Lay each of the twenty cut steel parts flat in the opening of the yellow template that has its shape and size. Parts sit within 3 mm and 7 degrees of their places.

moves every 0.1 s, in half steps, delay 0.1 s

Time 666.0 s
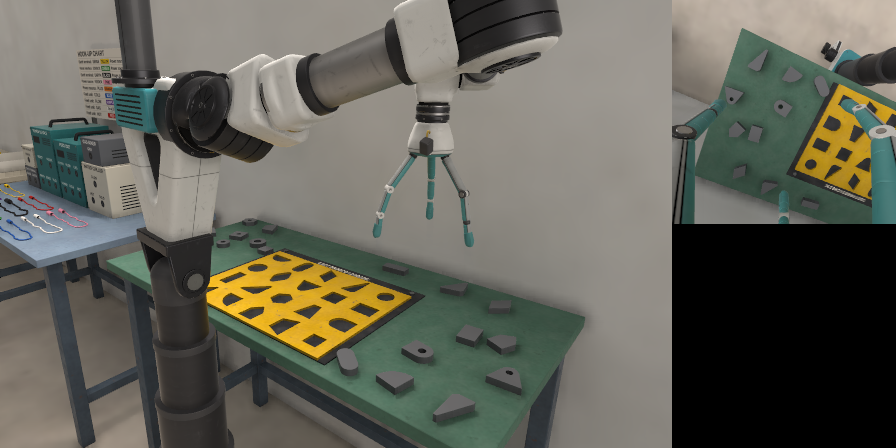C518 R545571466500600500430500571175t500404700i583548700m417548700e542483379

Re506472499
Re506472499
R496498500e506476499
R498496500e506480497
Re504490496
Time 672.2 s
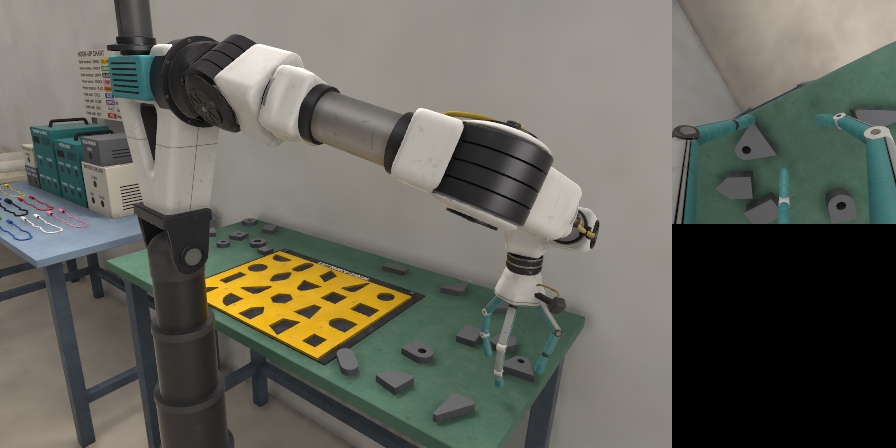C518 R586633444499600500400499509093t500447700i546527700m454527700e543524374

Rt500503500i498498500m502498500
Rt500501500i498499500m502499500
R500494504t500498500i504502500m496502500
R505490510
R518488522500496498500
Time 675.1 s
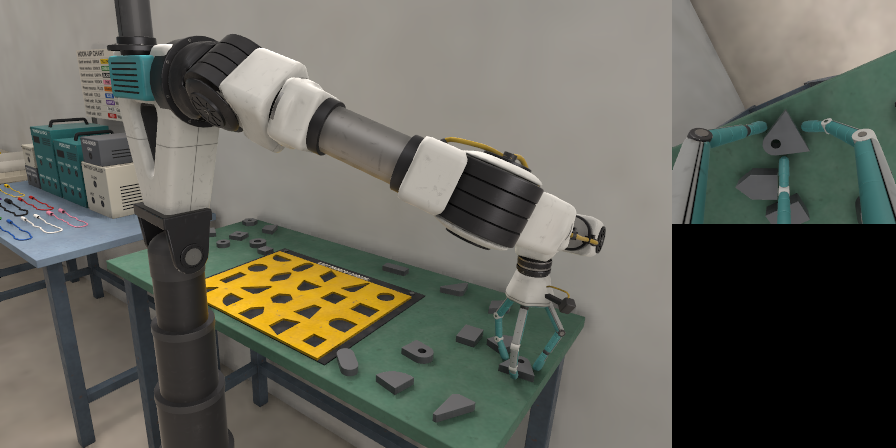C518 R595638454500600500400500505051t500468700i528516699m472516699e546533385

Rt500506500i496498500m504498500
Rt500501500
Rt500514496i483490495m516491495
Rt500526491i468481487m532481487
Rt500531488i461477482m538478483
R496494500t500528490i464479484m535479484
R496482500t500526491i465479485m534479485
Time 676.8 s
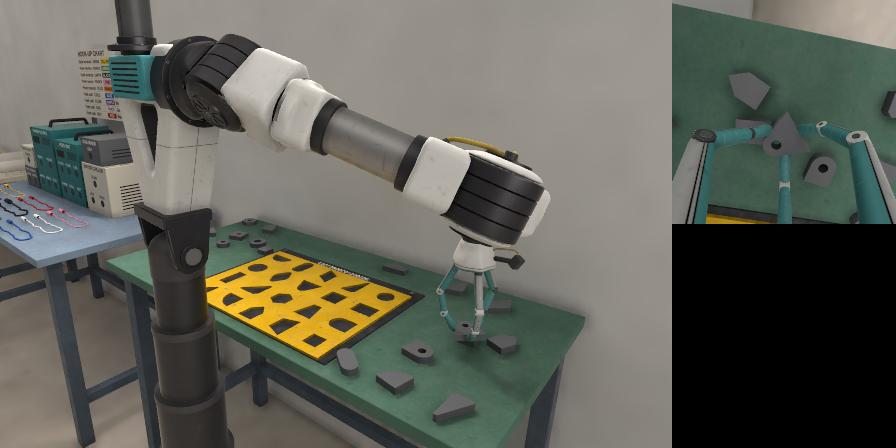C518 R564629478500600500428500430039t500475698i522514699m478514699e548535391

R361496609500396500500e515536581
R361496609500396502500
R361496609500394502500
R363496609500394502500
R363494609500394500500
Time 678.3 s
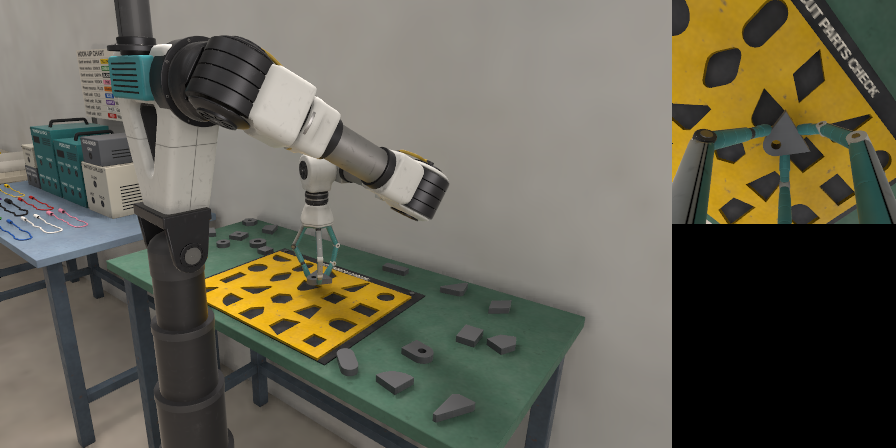C518 R486630541500600499596499473039t500474698i522514699m478514699e537551469

R466522524502476502500
R485524510
hold
R498508500
R496500500i466480485m535480485
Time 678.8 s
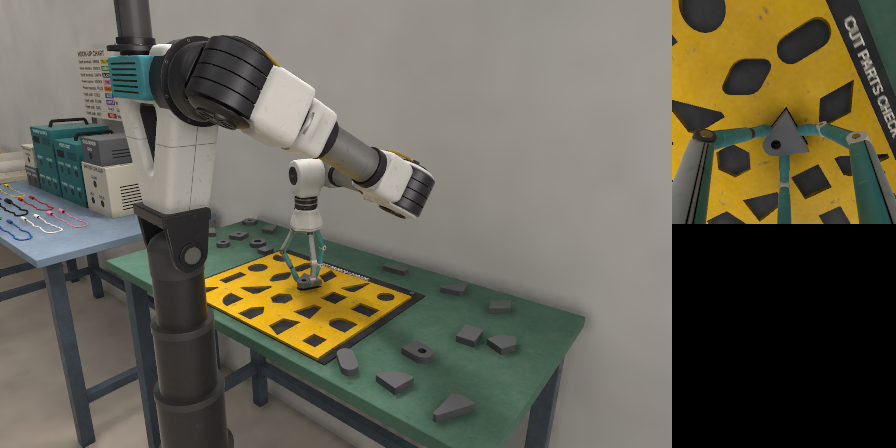C518 R482634544500600500599500484039t500474698i522514699m477514699e534552472

hold
R496496500500498498500
hold
hold
R498498500
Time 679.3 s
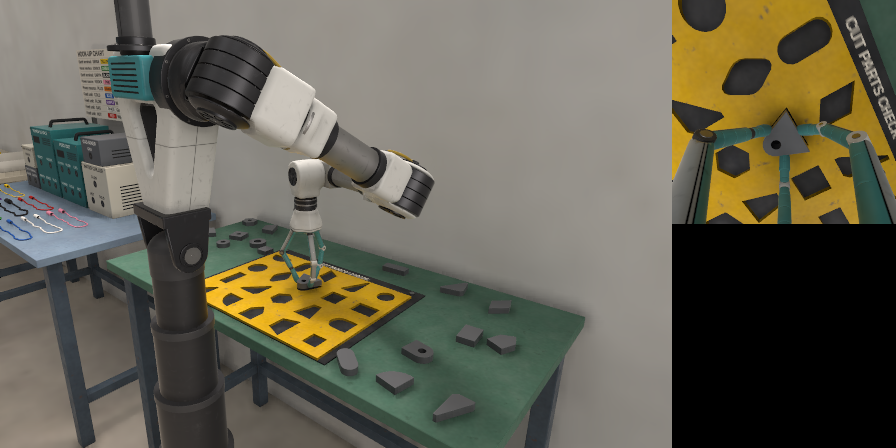C518 R482634544500600500599500484039t500474698i522514699m478514699e534552472

R498498502
R498502502
R496506502
R496508500
R496510500
R498510500
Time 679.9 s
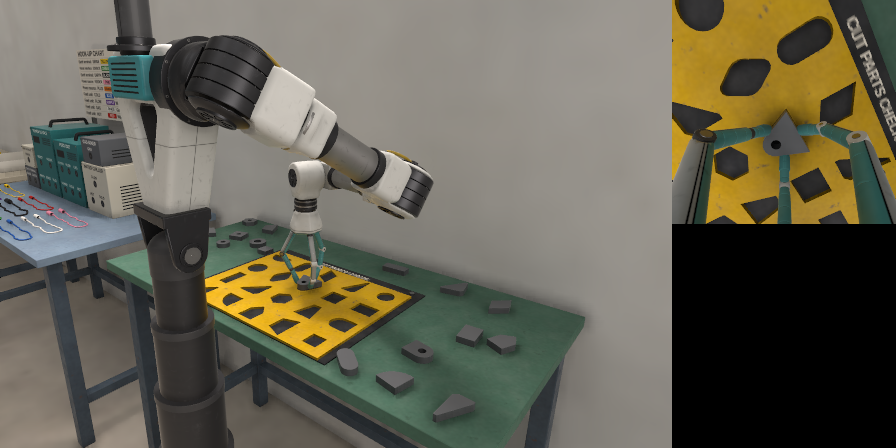C518 R482636544500600500599500484039t500474698i522514699m478514699e533553472

hold
hold
Rt500523493i468481486m533481486
R498504500t500511497i484491495m516491495
R498502500t500499500i500500501m500500501
R498494498i501501500m499501500
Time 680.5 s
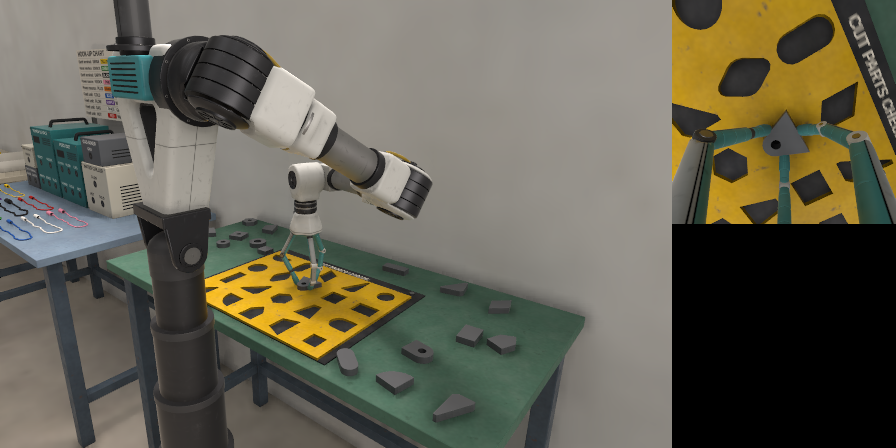C518 R482637544500600500599500484040t500473698i522514699m477514699e533553472

R498486498t500499500i501501500m499501500
R498474498t500499500i501501500m499501500
R500464498t500497500i502501500m498501500
R509464493t500491500i508504500m492504500
R523468486500496500500t500485501i513507500m487507500
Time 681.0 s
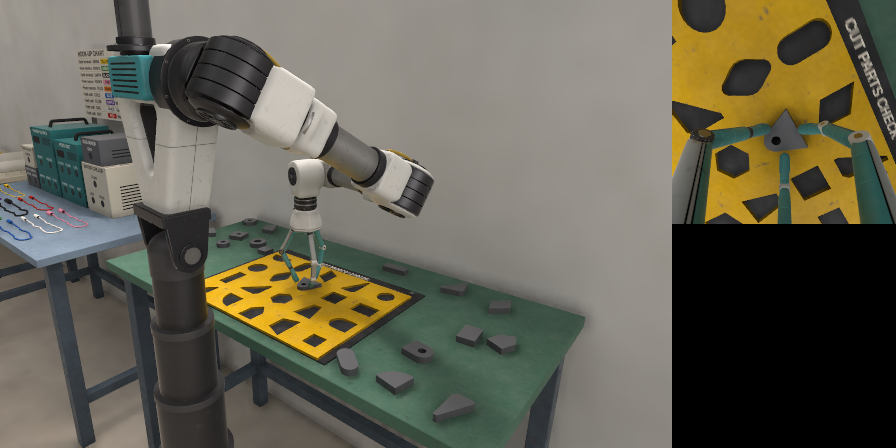C518 R482632544500600500599500484051t500468699i527517699m473517699e534551472

R551476468500492500500t500482501i516508500m484508500
R577482452500488500500t500482500i516509500m484509500
R602488437500484500500t500483500i516508500m484509500
R621492427500482500500t500486500i513507500m487507500e559474391
R630496420500480500500
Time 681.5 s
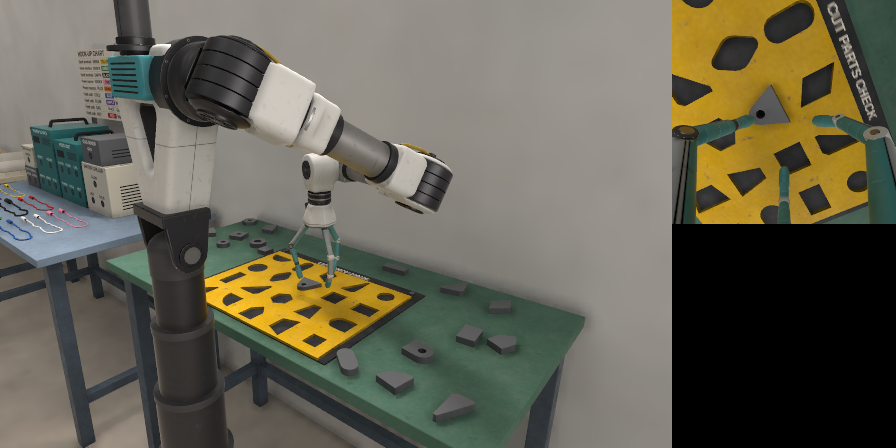C518 R496629536500600500600500492103t500441699i550529699m450529699e545546458

R634498417498480500500
R634496417498480500500
R634496417498480500500i501501500
R634498417500480500500
R636498417500480498500
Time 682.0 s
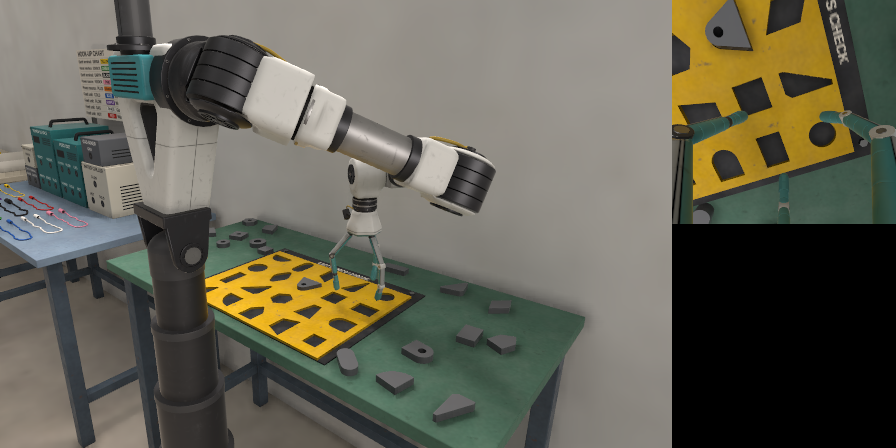C518 R527628517500600500600500508115t500436700i555532699m445532699e554539434

R636498417500480498500
R634496419500480500500
R634496417500480500500
R634496419500480500500
R636496417500480498500
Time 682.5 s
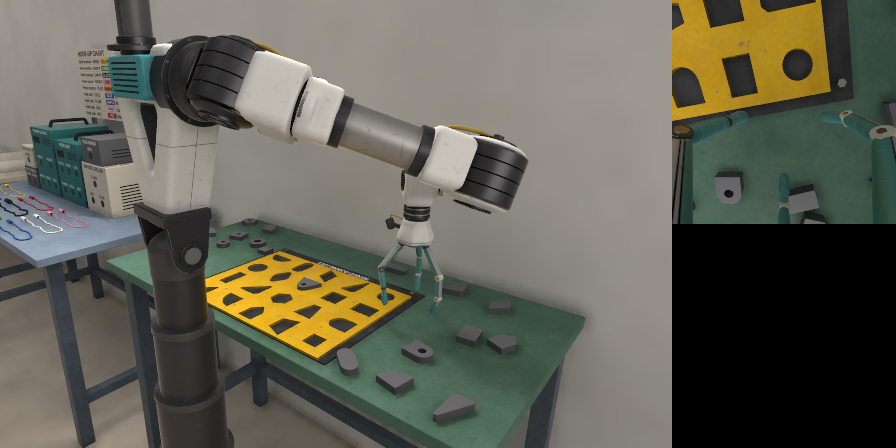C518 R556628500499600500598501522115t500436700i555532699m445532699e556532415

R636498417500480498500
R636500417500478498500
R634504417500478498500
R623510425500480498500
R609514432500484500500
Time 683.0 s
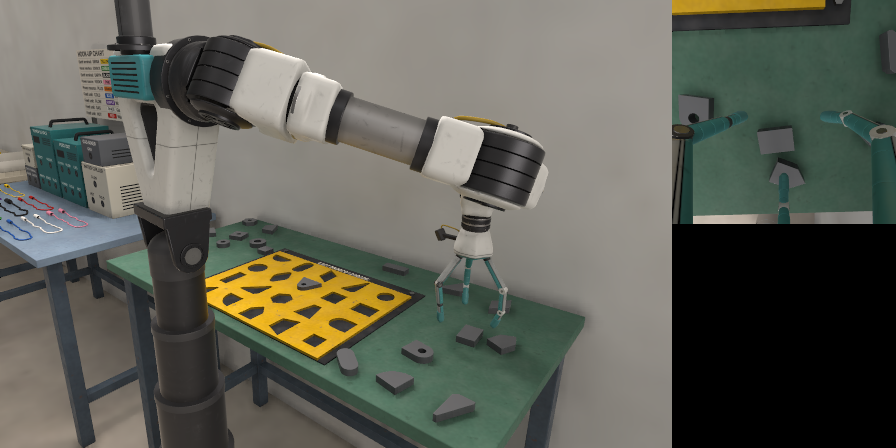C518 R585629484500600500593500536115t500436700i555532699m445532699e555528405

R583516449500488498500
R556514464500492498500
R528510479
hold
hold
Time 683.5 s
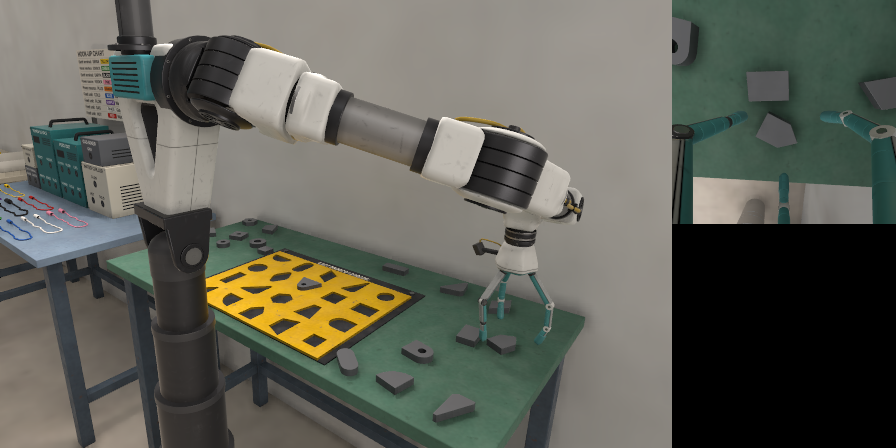C518 R597633476500600500591500542115t500436700i555532699m445532699e555529404

hold
hold
R498516500500496500500t500503500i497498500m503499500
R498534500500494500500t500508500i493496500m508496500
R496534500t500512500i489494500m511494500
Rt500512500i489494500m511494500
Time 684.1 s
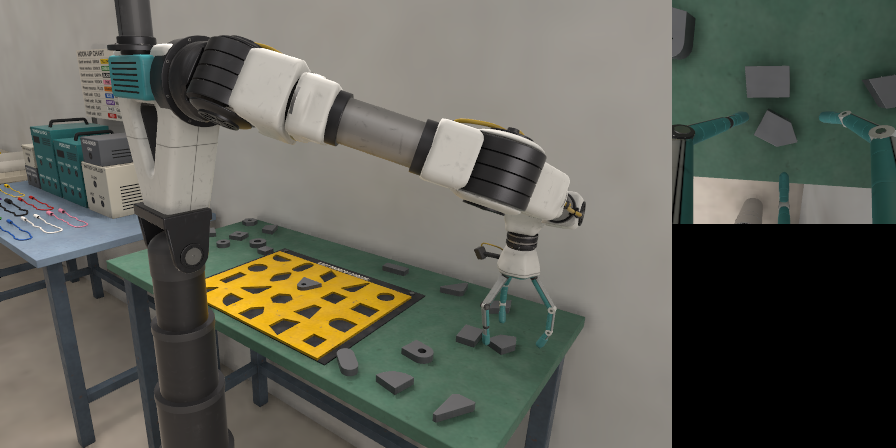C518 R597636476500600500590500543103t500442700i551529699m450529699e554530405

Rt500512500i490494500m510494500
Rt500512500i490494500m510494500
Rt500512500i490494500m510494500
Rt500499500i490494500m510494500
Rt500496500i490494500m510494500
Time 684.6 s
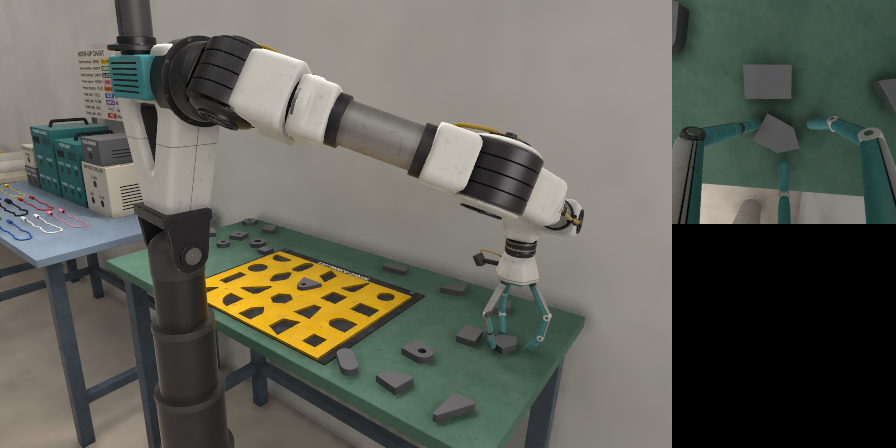C518 R597638476500600500590500544063t500460700i532519699m468519699e554531405

Rt500501500i495497500m504497500
Rt500514498i491495498m508495498
Rt500502500i498499500m502499500
Rt500503499i496497499m504498499
R498494500t500515497i480488494m520488494
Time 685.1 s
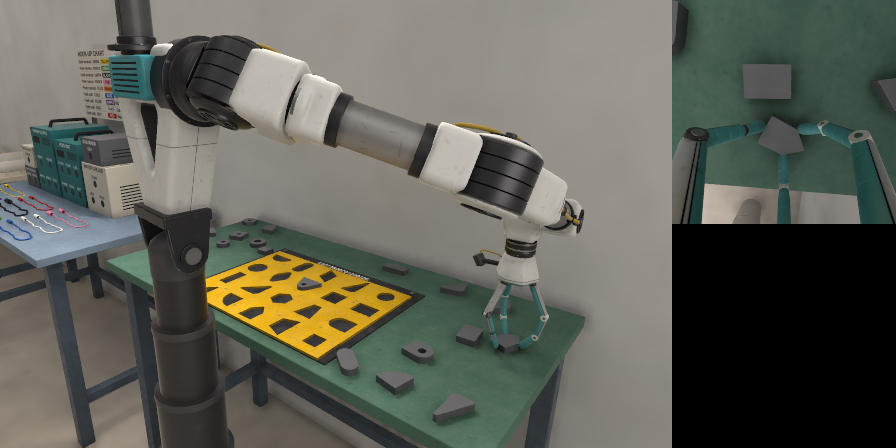C518 R597638476500600500590500544051t500461699i525515699m475514699e554531405

R498484500t500532491i464479484m537479484
R494470501t500536489i457475479m543475479
R484456504500498500500
R467452508500496500500
R437454513500494500500t500533490
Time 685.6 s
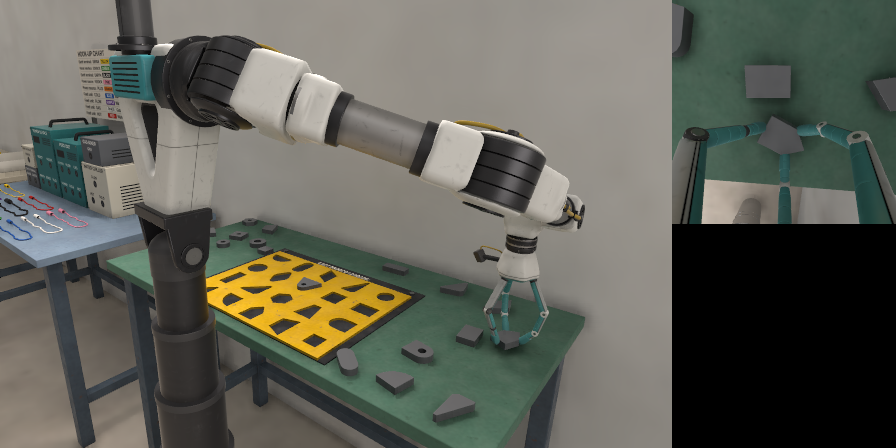C518 R596634477500600500590500544044t500466698i522514698m478514698e554529403

R408462520500492500500m541474479
R376474527500490500500
R355484532500488500500
R343492533498488500500e500498496
R339494535500486502500
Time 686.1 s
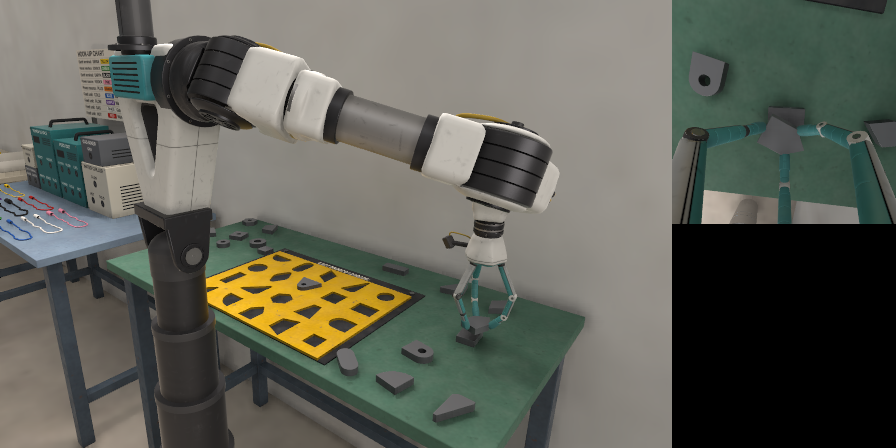C518 R575629481501600500586499550044t500466698i521514698m478514698e554527399

R337494535500486502500
R337496534500486502500
R337496534498486502500i459473479
R339496533498488502500
R339496535500488502500
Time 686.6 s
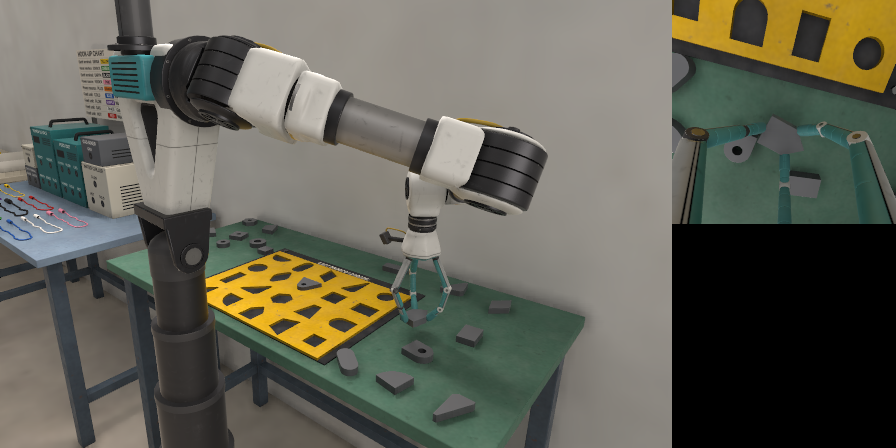C518 R538628489500600500581500559044t500466698i522514698m478514698e554531406

R339496533500486502500
R339496533500486500500
R339496533500486500500
R339496535500486500500
R339496535500486502500
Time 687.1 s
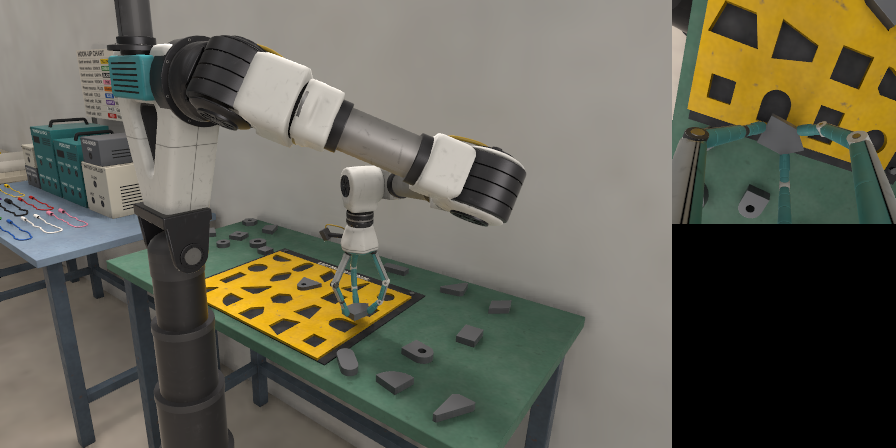C518 R509629495500600500575500566044t500466698i522514698m478514698e553541423

R337496534500486502500
R337496534500488502500
R339496533500488500500
R341498533500486500500
R353500532500486500500
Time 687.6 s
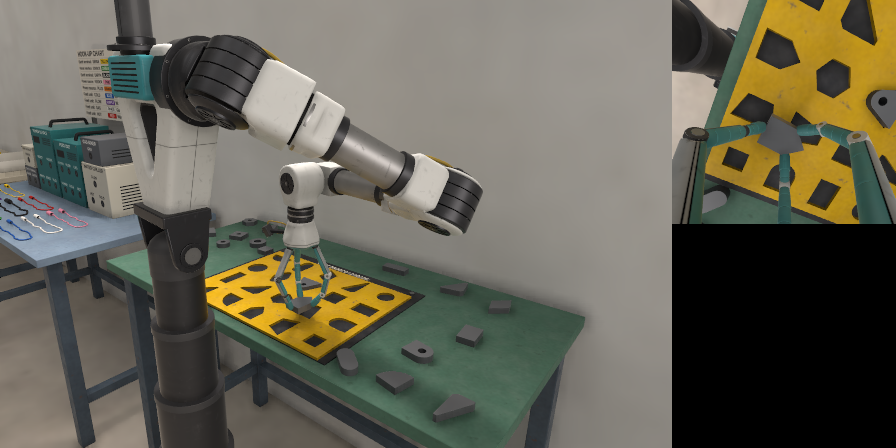C518 R472629503500600500568500574044t500466698i522514698m478514698e543553450

R368504528500488500500
R400510521
R429518514500496500500
R460522506
R482524502
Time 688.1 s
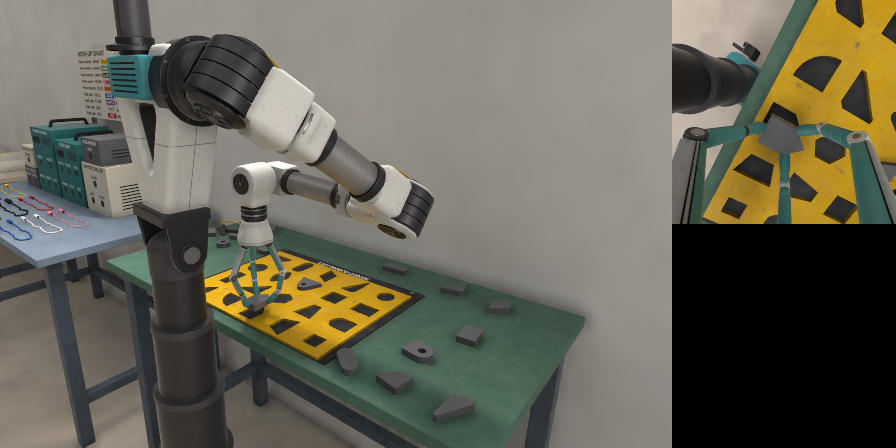C518 R453632507500600499564500577044t500466698i522514698m479514698e531561465

R492518499
hold
hold
R498498500
hold
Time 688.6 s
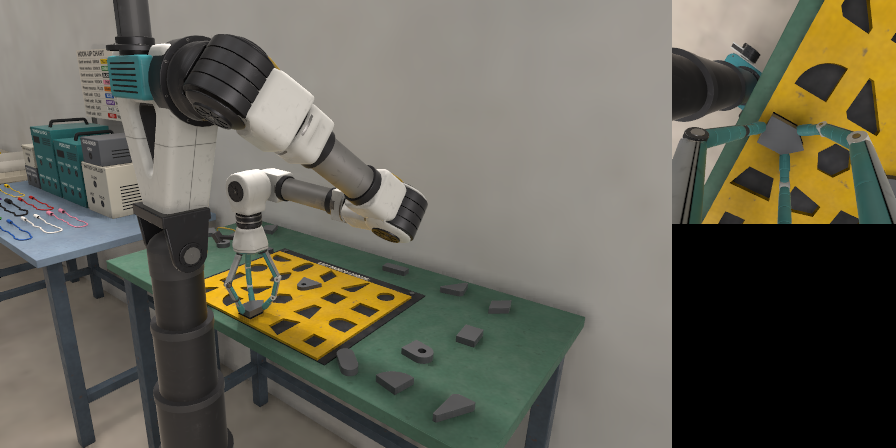C518 R452634507500600500564500577044t500466698i522514698m479514698e530562465

Ri460473479m541473479
hold
hold
hold
R498498502
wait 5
R498500500
R498504500500502500500
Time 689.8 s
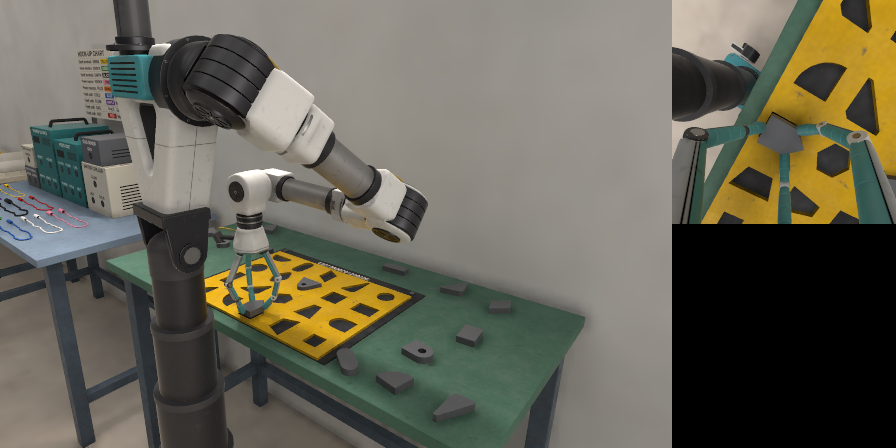C518 R452635507500600500564500577044t500466698i522513698m479513698e530562465

R498510498
R496512498
R496512500
R496508500
hold
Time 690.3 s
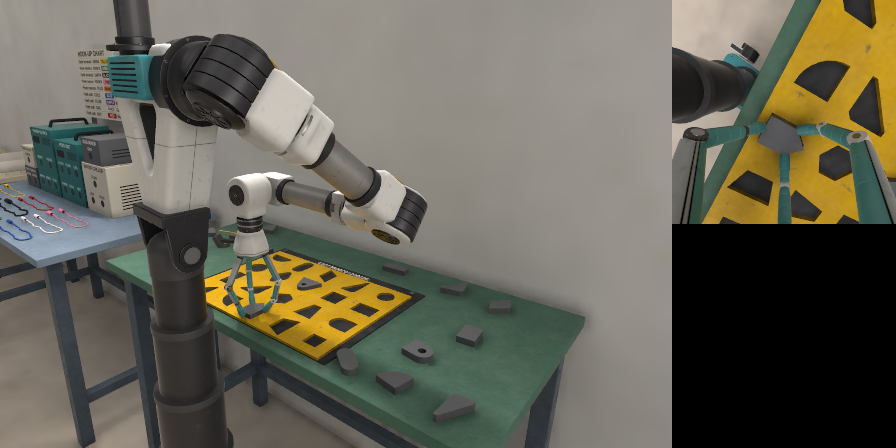C518 R452637507500600500564500577044t500465698i522513698m478513698e530563464

R498496500
hold
Rm540473479
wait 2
R496498500
Rt500529492i465477484m535477484
Rt500512498i485490495m515490495
R496496500t500499500i501500500m500500501
R498490500t500499500i501501500m499501500
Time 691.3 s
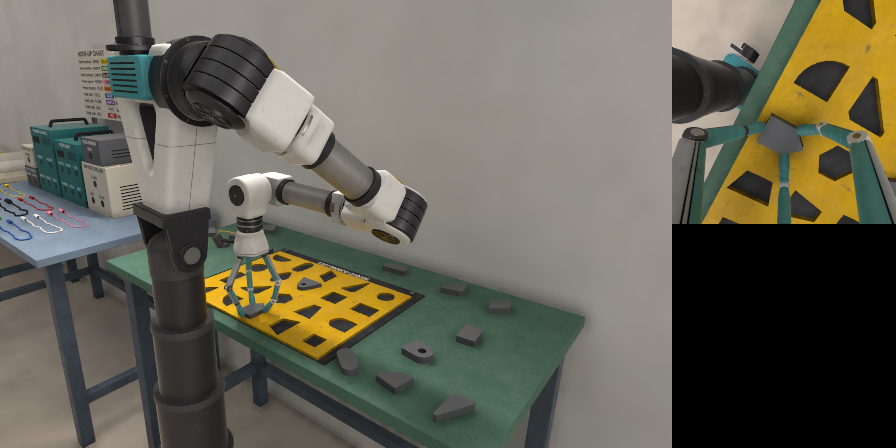C518 R452636507500600500564500577047t500463698i524514698m477513699e530563464

R498482500t500499500i501501500m499501500
R498472500t500499500i501501500m498501500
R498466500t500496500i504502500m496502500
R505468493500502500500t500492501i512506501m488507501
R516472484500506500500t500494501i511506501m489506501
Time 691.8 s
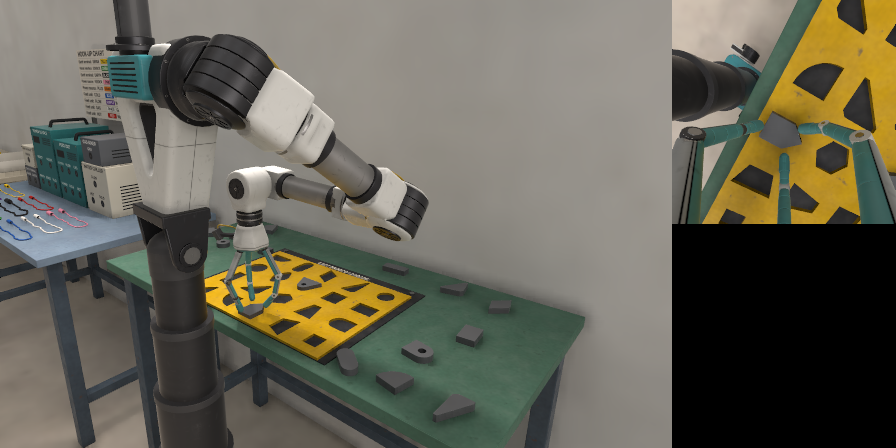C518 R453632507500600500564500576059t500458698i529517699m472517699e531561465

R541478466500514500500t500498501i508504501m492504501
R567484447500522498500t500502500
R591490426500530498500t500502500m498501500
R607494412500536500500e570466348
R617496405500540500500
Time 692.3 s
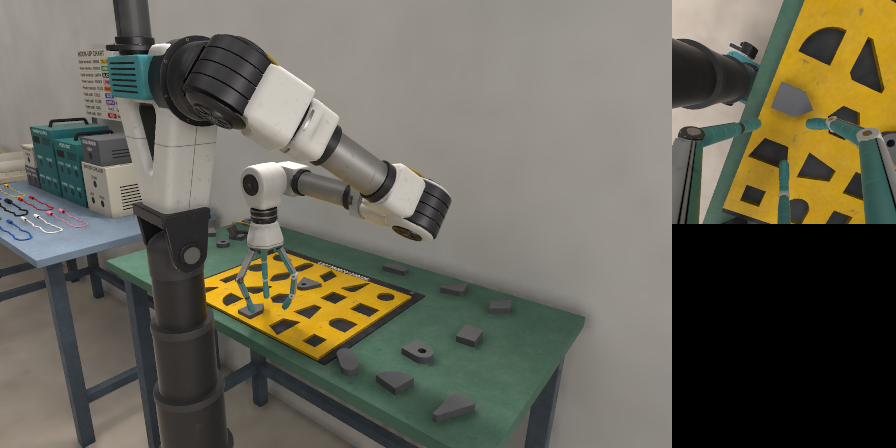C518 R467629496500600500576500565072t500457699i536521700m463521700e542556448

R622498400498542500500
R622498400498544500500
R622498400498544498500
R622498400500544498500
R622496400500542498500
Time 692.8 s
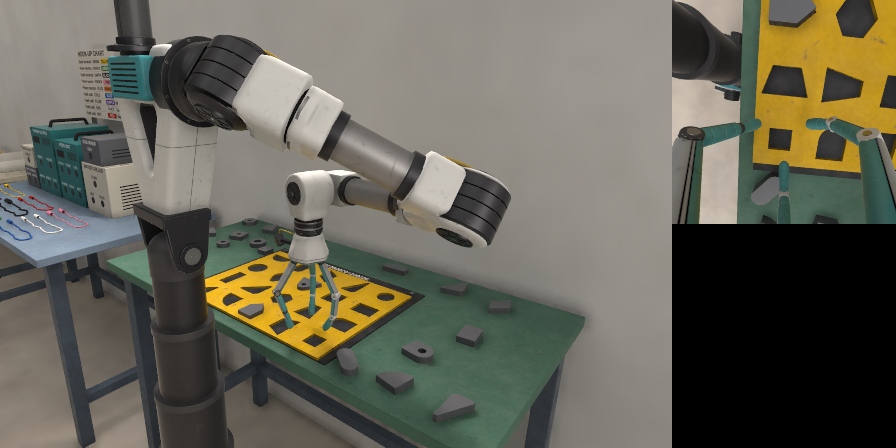C518 R496629474500600500593500536072t500457699i536521700m463522700e551542410

R622496400500542500500
R624496402500542500500
R624498402500542498500
R624498400500542498500
R624498400500542498500
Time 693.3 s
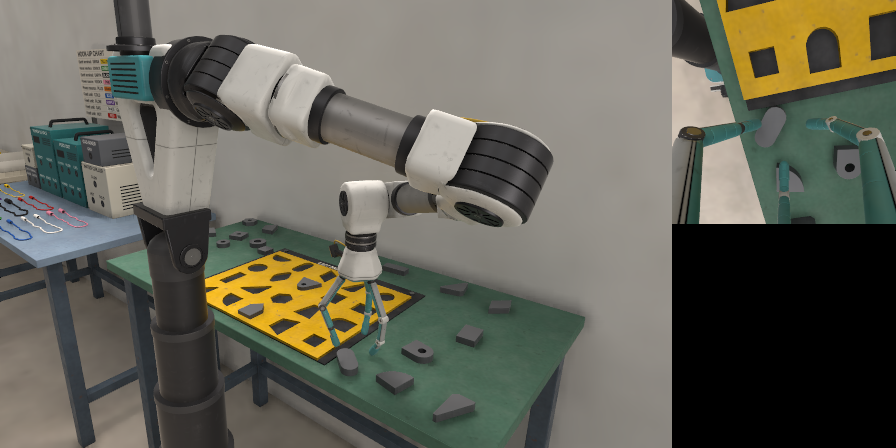C518 R519629455500600500600500510072t500457699i536521700m463522700e546522378

R624496400500542500500
R624498400500542500500
R624502402500542498500
R617508407500540498500
R606514416500536498500
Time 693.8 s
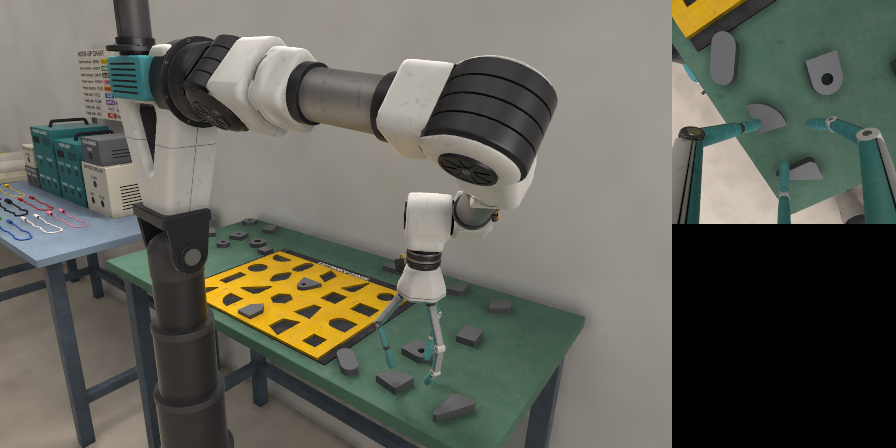C518 R545629435499600500598501480072t500457699i536521700m463522700e536507362

R581516433500528498500
R555516452500520498500
R531512473500512498500
hold
hold
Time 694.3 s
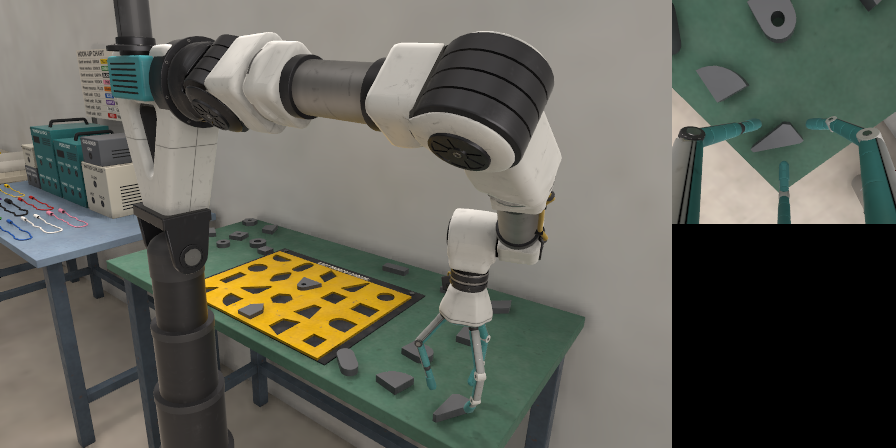C518 R558633426500600500594500466072t500457699i536521700m463522700e534505360

hold
hold
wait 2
R496516500500502500500t500504500i496498500m504498500
R496532500t500510500i491495500m509495500
R496532500t500512500i489494500m511494500
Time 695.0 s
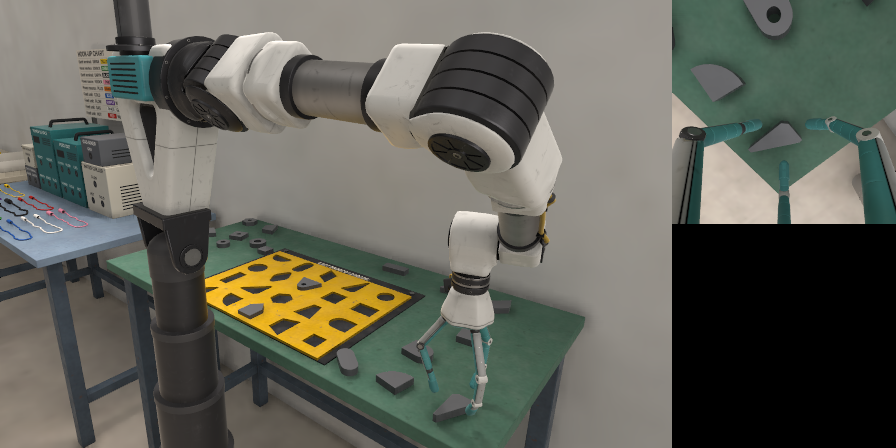C518 R558636425500600500594500465058t500464699i530518700m469518700e535506360

Rt500512501i489494500m511494500
R496506500t500511501i489494500m511493500
Rt500501500i498499500m502498500
Rt500511497i486492496m514492496
R496496500t500522492i473484489m527484489
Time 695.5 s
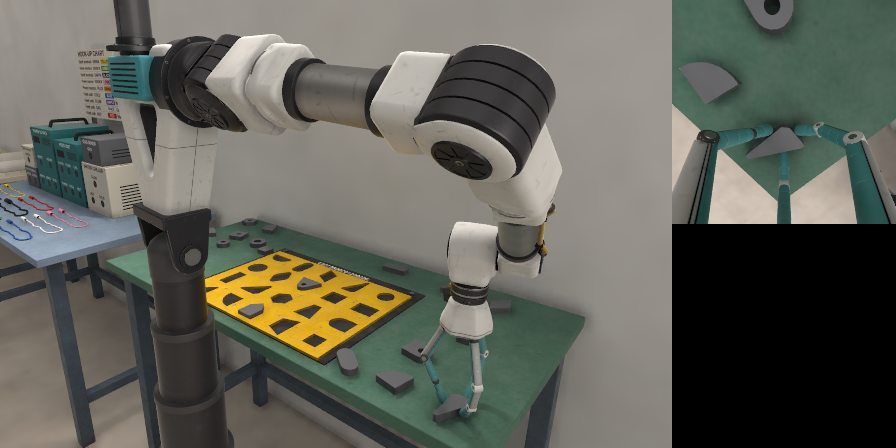C518 R558638425500600500594500465034t500476699i520511699m480512699e536507361

R496484500t500533488i461477481m539477481
R496468502500502500500t500533487i459476479m542475478
R495456511500508500500t500531488i461478480m542475479
R488452523500518500500t500530489i462479481m541475480
R479456548500536500500t500529489m539476480
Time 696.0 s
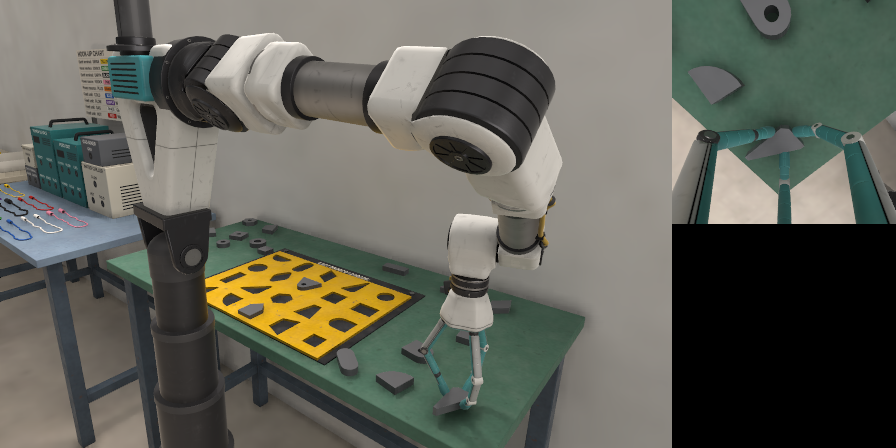C518 R557633427500600500592500461029t500479698i517510699m481512699e535505360

R469464572500556500500m538476481
R460476599500574500500t500528490i463480482
R454486616500588500500m539476481
R449492624500594500500m539476480e548560571
R447494626500598500500e549560581
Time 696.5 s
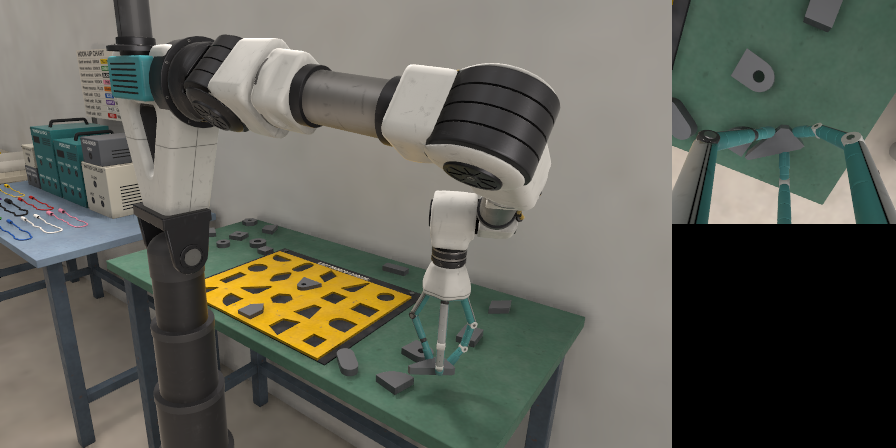C518 R550629446500600500561500421029t500479698i517510699m481512699e541513369

R449494626500598500500m539476481e548558589
R449496626500600500500
R449496626500600500500
R449496626500600498500
R447496626500600498500
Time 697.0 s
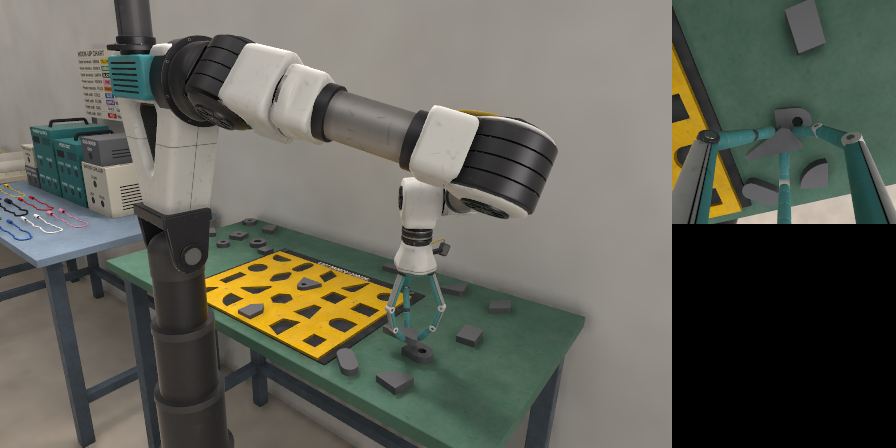C518 R540629472500600500495500400029t500479698i517510699m481512699e550527389

R447496626500598500500
R447496626500598500500i463481482
R449496626502600500500e507554618
R449496626502600498500
R449494626502600498500
